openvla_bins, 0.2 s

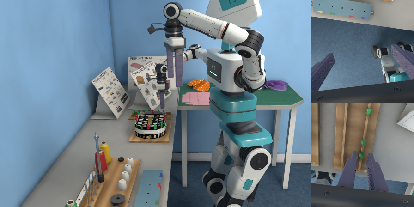R 49 20 2092, 4 94 34, 10 -34 93, 21. L 76 -97 1236, 4 94 34, -18 -32 93, 128. Base. Camera 790, -4 -94 -34

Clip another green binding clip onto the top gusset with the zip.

128 133 130 128 128 128 42 128 128 128 128 128 128 255 128 128 128
